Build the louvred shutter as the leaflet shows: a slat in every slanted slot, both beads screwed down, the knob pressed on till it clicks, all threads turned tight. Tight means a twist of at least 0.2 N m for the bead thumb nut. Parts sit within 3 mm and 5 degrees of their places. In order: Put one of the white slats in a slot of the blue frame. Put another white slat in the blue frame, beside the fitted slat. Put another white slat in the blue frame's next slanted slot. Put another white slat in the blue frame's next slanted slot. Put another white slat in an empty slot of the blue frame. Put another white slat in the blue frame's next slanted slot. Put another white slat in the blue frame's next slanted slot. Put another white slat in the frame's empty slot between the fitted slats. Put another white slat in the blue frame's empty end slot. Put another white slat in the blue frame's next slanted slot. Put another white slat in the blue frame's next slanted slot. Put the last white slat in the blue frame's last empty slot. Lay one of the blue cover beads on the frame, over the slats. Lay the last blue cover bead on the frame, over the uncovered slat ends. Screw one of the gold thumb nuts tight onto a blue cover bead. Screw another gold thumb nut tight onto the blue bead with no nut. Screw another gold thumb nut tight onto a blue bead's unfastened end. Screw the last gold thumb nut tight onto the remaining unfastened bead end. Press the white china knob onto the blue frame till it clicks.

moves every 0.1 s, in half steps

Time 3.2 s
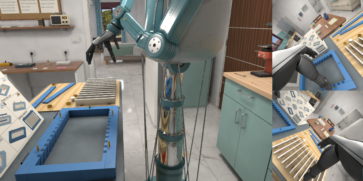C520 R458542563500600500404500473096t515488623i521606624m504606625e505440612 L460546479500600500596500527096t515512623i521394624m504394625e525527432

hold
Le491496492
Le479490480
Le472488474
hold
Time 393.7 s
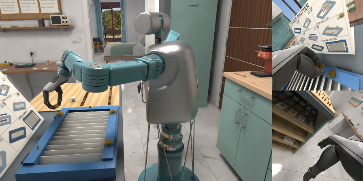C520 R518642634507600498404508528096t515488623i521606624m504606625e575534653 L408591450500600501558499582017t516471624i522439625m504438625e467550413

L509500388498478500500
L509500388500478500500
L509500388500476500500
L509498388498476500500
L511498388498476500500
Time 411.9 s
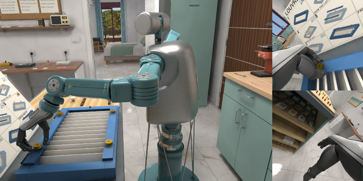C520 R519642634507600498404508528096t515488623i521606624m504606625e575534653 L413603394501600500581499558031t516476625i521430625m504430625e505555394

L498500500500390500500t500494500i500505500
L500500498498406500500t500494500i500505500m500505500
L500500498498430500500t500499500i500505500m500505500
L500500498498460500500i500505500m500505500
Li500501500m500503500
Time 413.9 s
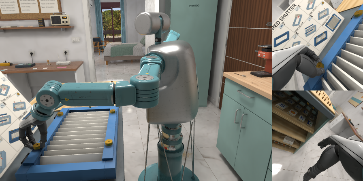C520 R519642634507600498404508528096t515488623i521606624m504606625e575534653 L413603394501600500596499471017t516470625i521437626m504437625e506556394

L498502498500604500500
L498500498500598502500t499489497i500507498m500503499
L496500499502580502500t500501500i500501500m500501500
L496500499500544500500i500499500m500499500
L498502500500500500500t500501500i500498500m500498500
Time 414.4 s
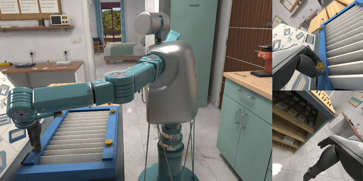C520 R518642634507600498404508528096t515488623i521606624m504606625e575534653 L413603394500600500552500415020t518472625i521436626m504437625e487554400

L500502500500456500500t499501500i500498500m500497500
L500502500500420500500t499502500i500497500m500497500
L500500500500404500500t499506500i499494500m500494500e588514474
L500498500500404500500t499505499i499494499
L500498502500406502500t499503499i500496499
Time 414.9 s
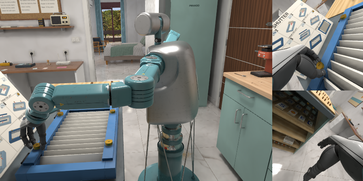C520 R519642634507600498404508528096t515488623i521606624m504606625e575534653 L413604394501600499594499465031t516477625i521430626m504431625e504556394

L500498502500408502500i500499500e540498493
L500498502502410502500t499500500
L498498500502406502500i500501500
L500502498500402500500
L498500500500396500500t500496500i500505500m500504500
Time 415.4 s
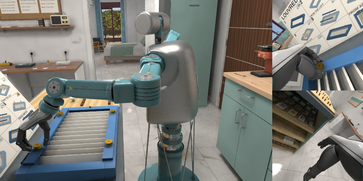C520 R519642634507600498404508528096t515488623i521606624m504606625e575534653 L413603394500600500588500547033t515478624i521429625m504430625e507555394

L498500500500390500500t500495500m500505500
L498500500498394500500t500495500i500505500m500505500
L500500500498414500500t500496500i500506500m500506500
L500500500498446500500t500496500i500506500m500506500
L500500498500496498500t500501500i500505500m500506500
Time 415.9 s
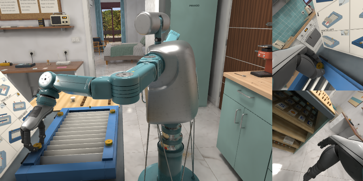C520 R518642634507600498404508528096t515488623i521606624m504606625e575534653 L413603394499600500528500596021t515473625i521436626m504437626e491554398

L500502500500542498500t500497499i500502499m500501499
L502502500500580498500t501489497i500506498m500502498e565504480
L502500502500600500500t501481495i500510497m501503498
L500500500502606500500t501481494i500512496m501505498
L500500500502604500500t501481494i499514495e551504491
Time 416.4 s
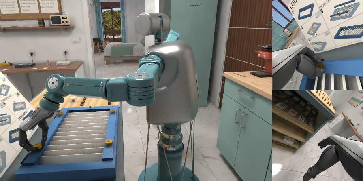C520 R519642634507600498404508528096t515488623i521606624m504606625e575534653 L413604394501600500582499557018t515471624i521436626m504438625e505554394

L500500500500598502500
L500498500500594502500
L500498500500592500500
L498500500500592500500
L500500500500596500500
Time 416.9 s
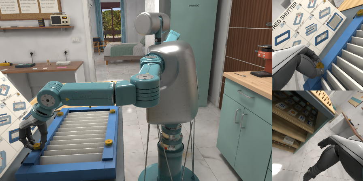C520 R519642634507600498404508528096t515488623i521606624m504606625e575534653 L413604394500600500597500474018t515471624i521437625m504439625e507556394

L500500500500602500500
L498500500500600500500t501489497i500508498m500503499
L500498500500584500500t500498500i500502500m500501500
L500498502500552498500t499501500i500499500m500499500
L500500502500508498500t499502500i500499500m500498500
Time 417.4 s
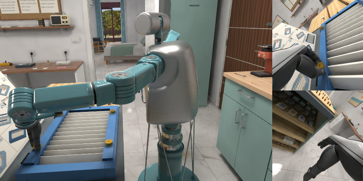C520 R518642634507600498404508528096t515488623i521606624m504606625e575534653 L413603394499600500553501415020t517472625i521435626m504439625e487555399

L502500500498466498500t499502500i500498500m500497500
L502500500498428498500t499502500i500497500m500496500
Re500502500 L502502500500406498500t499505500i500495500m500493500e590514475
L502500500500402500500t499504500
L500500502500406502500t499502500
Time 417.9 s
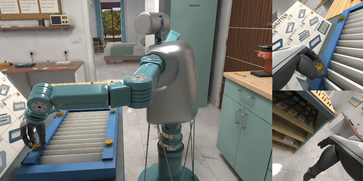C520 R519642634507600498404508528096t515488623i521606624m504606625e575534653 L413604394501600500592499462031t515477624i521431626m504432625e504557395

L500498502500408502500m500498500
L500498502502410502500
L500500500500408502500
L500500498500402500500e477502502
L498500500500398500500t500496500i500505499m500502500
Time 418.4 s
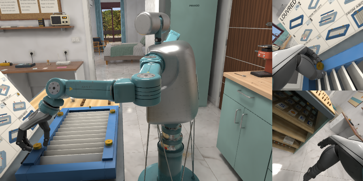C520 R519642634507600498404508528096t515488623i521606624m504606625e575534653 L414604394501600500590499544032t515477625i521430626m504430625e508555394

L498500500500392500500t500494500i500507499m500505500
L498500500500390500500i500506500
L498500500498408500500t500495500i500504500m500505500
L500500500498436500500t500498500i500499500m500505500
L502500498498486498500t500501500m500505500
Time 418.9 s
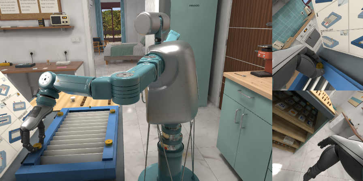C520 R518642634508600498404508528096t515488623i521606624m504606625e575534653 L413603394499600500528500596021t515472625i521436626m504435625e491554398

L502500498500534498500t501496499i500504499m500501499
L502502500500574498500t501488496i499509498m500502498
L502502500500598500500
L502500500500606500500t500487496i499508498m500503499e574506484
L502500498500606500500t500485496i500510497m500504499
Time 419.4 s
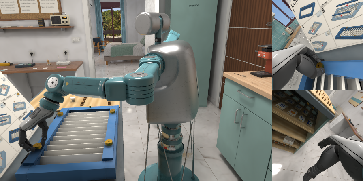C520 R519642634507600498404508528096t515488623i521606624m504606625e575534653 L413604394501600500580500560018t516470624i521437625m504436625e505554394

L500500498502602500500t499484495i500512496
L501500496502596500500t499482494i500513496m500505498
L499500496502592502500i499512496
L498500498502592502500
L498500498500594500500
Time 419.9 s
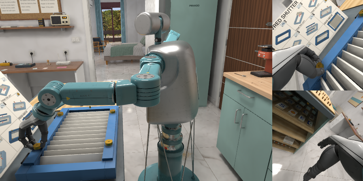C520 R519642634507600498404508528096t515488623i521606624m504606625e575534653 L413604394501600500597499477017t516470624i521438625m504437624e507555394

L498500498500600500500
L496500497502602500500t499487497i500508498m500503499
L496498497502586502500t500496499i500502499m500501499
L496498499500564502500t500501500i500499500m500499500
L496498499500534500500t499501500m500498500
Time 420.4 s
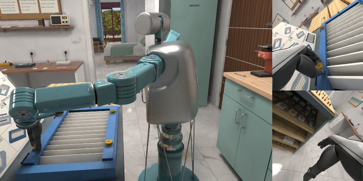C520 R519642634507600498404508528096t515488623i521606624m504606625e575534653 L414603394500600500553500415019t518471624i522436625m504436624e488555399

L498500500500512500500t499502500i500499500m500498500
L498500500t498502500i500498500m500497500
Lt498504500i500494500m500495501
Lt498505500i499494500
Li500496500
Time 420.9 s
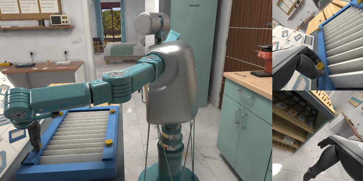C520 R518642634507600498404508528096t515488623i521606624m504606625e575534653 L413603394500600500548500412029t516476624i521431625m504431625e485555400

Lt499502500m500498500
L500500500500490500500
L500500500500474500500
L502500500500444500500
Re500502500 L502500500500414500500e591510471
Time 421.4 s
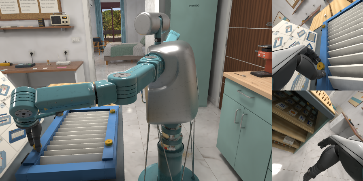C520 R518642634507600498404508528096t515488623i521606624m504606625e575534653 L413604394500600499566499424033t515478624i521429625m504429625e492555398

L502500500500402500500
L500500502502404502500
L500498502502408502500
L500498502502408502500e536498495
L500498500502408502500
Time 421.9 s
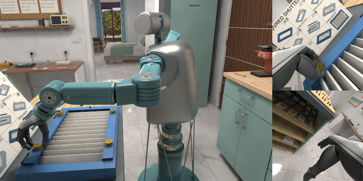C520 R518642634507600498404508528096t515488623i521606624m504606625e575534653 L413604394501600500600499501033t515478624i521429625m504429625e509555394

L498500500500406500500
L500500500500400500500
L498500500500396500500t500494500i500505500m501505500
L498500500500390500500
L498500500498396500500i500505500m500505500
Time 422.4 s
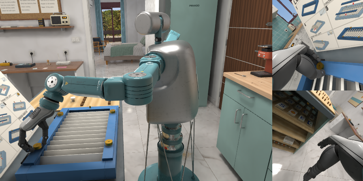C520 R519642634507600498404508528096t515488623i521606624m504606625e575534653 L413603394500600501560499580026t515474624i521433625m504433625e500554395

L500500500498416500500t500496500i500505500m500505500
L502500500498456500500t500501500i500505500m500505500
L502500498500506498500t500501500i500505500m500505500
L500502498500552498500t501496499i499503499m500501499
L500502500500586498500t501487497i499506498m500501499e567504478
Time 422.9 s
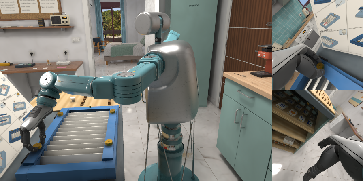C520 R518642634507600498404508528096t515488623i521606624m504606625e575534653 L413603394500600500542500591021t515474625i521437626m504438625e495554397

L502500502500604500500t502479494i499510496m500502498
L502500502500606500500t501479494i500512496m500505498
L500500500502604500500i500514495m500506498
L498498500502598500500e525506497
L498498500502590502500
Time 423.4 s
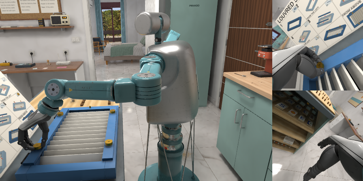C520 R519642634507600498404508528096t515488623i521606624m504606625e575534653 L413604394501600500598499521017t515470624i522437625m504438625e509555394

L500500500500588502500
L500500500500590502500
L500500500500596500500
L498500500500604500500
L498498500500600500500t501489497i499507498m500502499
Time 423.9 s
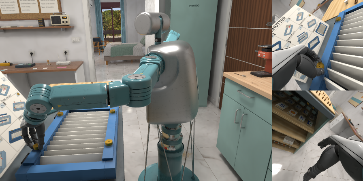C520 R519642634507600498404508528096t515488623i521606624m504606625e575534653 L413604394500600500580500440017t515470624i522437625m504439624e499555396

L500498502500580500500t500499500i500501500m500501500
L500500502500546500500t499501500i500499500m500499500
L500500502500504500500t499501500i500499500m500498500
L502500500498462498500t499501500i500498500m500497500
L502500500498424498500t499502500i500497500m500496500
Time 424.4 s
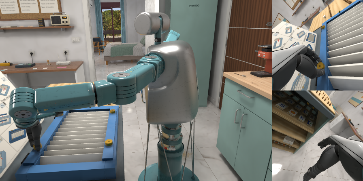C520 R518642634507600498404508528096t515488623i521606624m504606625e575534653 L413603394500600500563500422022t515473625i522435626m504437625e491555398

L502500500498404498500t500505500i500495500m500493501e590510475
L502500500500402500500t500505500i499496500
L500500500502406502500t501503500i499497500m500495501
L500498502502410502500m500498500e540496493
L500498502500410502500
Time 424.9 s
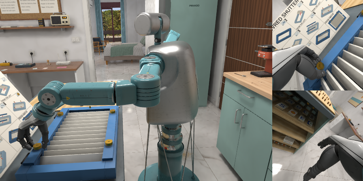C520 R518642634507600498404508528096t515488623i521606624m504606625e575534653 L413604394501600500600499496033t515478625i521430626m504430626e509555394

L498500500500408502500
L500502500500402500500t500499500
L498500500500396500500t500495500i500504500m500503500
L498500498500390500500t500493500i500506500m500505500
L498500498500392500500i500506500
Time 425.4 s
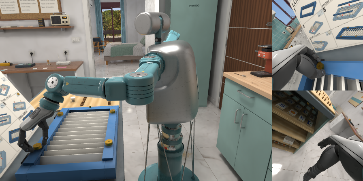C520 R519642634507600498404508528096t515488623i521606624m504606625e575534653 L413603394500600501565499576027t515474625i521433626m504432625e501554395

L500500500498412500500t500494500i500506500m500505500
L500500500498442500500t500500499i500506500m500505500
L502500500498490498500i500501500m500505500
L502500500500538498500t501496499i500503499m501500500
L502500500500578498500t501487498i499507498m501501499e563500480
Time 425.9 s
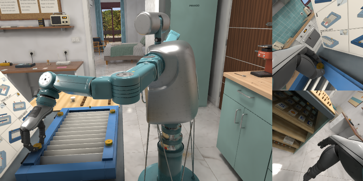C520 R518642634507600498404508528096t515488623i521606624m504606625e575534653 L413603394500600500538500592021t515473624i522436626m504437626e494554397

L502500500500600500500t501481495i499513496m501503498
L500502500502606500500t501480494i499514495m500505497
L500500500502604500500t501480493i499515495m500507497e557502491
L500500498502598502500
L500500498500592502500
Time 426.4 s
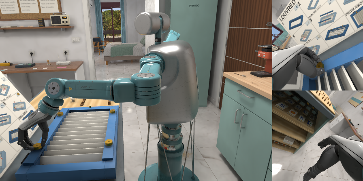C520 R519642634507600498404508528096t515488623i521606624m504606625e575534653 L413604394501600500596499526017t516470624i521437626m504437625e509554394

L500500498500590500500t500480494
L498500498500592500500
L498500498502594500500
L498500498502600500500
L498500500502602500500t500486496i499510497m500504499
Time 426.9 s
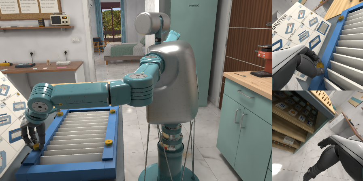C520 R519642634507600498404508528096t515488623i521606624m504606625e575534653 L414603394501600500583499445017t516470624i521437626m504437625e500555395

L498500500502588502500t500496499i500503499m500501500
L498500500500560502500t500501500i500499500m500499500
L498500500500518500500t500501500i500499500m500499500
L498500502500476500500t499502500i500499500m500498500
L500500500500434500500t499502500i500498500m500497500
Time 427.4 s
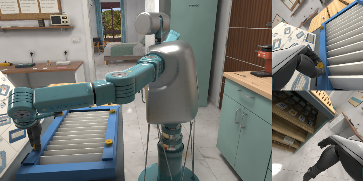C520 R518642634507600498404508528096t515488623i521606624m504606625e575534653 L413604394500600500559500419022t517472625i522435626m504436625e490555398

L500500500500406500500t499505500i500493500m500493500e591508471
L500500500500400500500t499505499i499493499m500495500
L500498502500406502500i499496499e561502487
L500498500502410502500t499501500
L500498500502412502500i500501500
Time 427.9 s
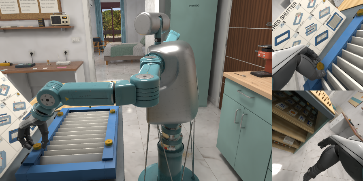C520 R518642634507600498404508528096t515488623i521606624m504606625e575534653 L413604394501600500600499491033t515478624i521428625m504430625e508555394

L500500502500412500500e504498499
L500500502500406500500
L498498500500400502500t500498500m500501500
L498500498500392502500t500494500i500505500m500505500
L498500498500388500500
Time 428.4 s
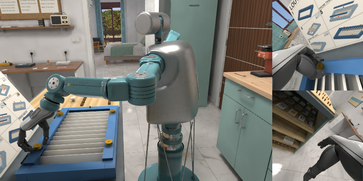C520 R519642634507600498404508528096t515488623i521606624m504606625e575534653 L413603394500600500571500571030t515475625i521430625m504431625e503554395

L498500500500402500500t500495500i500505500m500505500
L500502500498424498500t500499500i500505500m500505500
L500500500498454498500i500505500m500505500
Li500502500m500501500
Lt501492498i500502499m501502499
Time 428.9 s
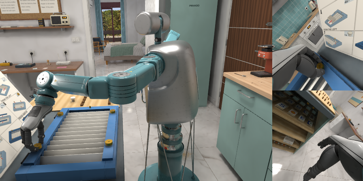C520 R518642634507600498404508528096t515488623i521606624m504606625e575534653 L413603394500600500521500598021t515473625i521436626m504437626e490554399

Lt502485496i500506498m501504498
L502502500t502482495i499509497m501506497
L502500500500506500500t501487496i499508497
L500500498500526500500t501487496i499509497
L500500498500554500500t501485496m500507498
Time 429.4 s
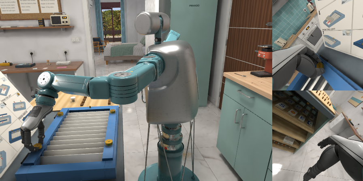C520 R518642634507600498404508528096t515488623i521606624m504606625e575534653 L413603394500600500529500596018t516470624i521437625m504437625e491554398

L502500498500582500500t500486496i500508498m500506498
L502500500500600500500t500484495i500509497e575502480
L500500500502606500500t500482495i500511497m500506498
L500500500502604500500t500481494i499512496m500507497
L500500498500598502500
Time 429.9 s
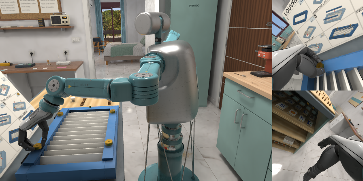C520 R519642634507600498404508528096t515488623i521606624m504606625e575534653 L413603394501600500591499541017t516470624i522437625m504437625e508554394

L500500498500592502500
L500500498502588500500t499481494e492512500
L498500498502588500500
L498500498502592500500
L498500498500598500500
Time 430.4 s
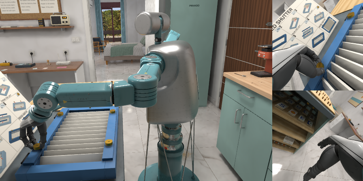C520 R519642634507600498404508528096t515488623i521606624m504606625e575534653 L414604394501600500592499461017t516470624i521437625m503437625e504556395

L498500498500602502500t499487496i500508498m501505498
L498500500502588502500t500496499i500502499m500501499
L496500499502560500500t500501500i500499500m500499500
L498500500500516500500t500501500m500499500
L498500500500474500500t499502500i500498500m500498500
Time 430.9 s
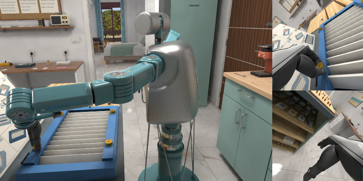C520 R518642634507600498404508528096t515488623i521606624m504606625e575534653 L413604394500600500554500416021t518472625i521435625m504436625e488554399

L500500500498432500500t499502500i500498500m500497500
L500500500498404500500t499505500i500494500m500494500
L500498500500398500500t499505500i499494500e585506480
L500498502502404502500
L498500502502410502500t499501500i500499500
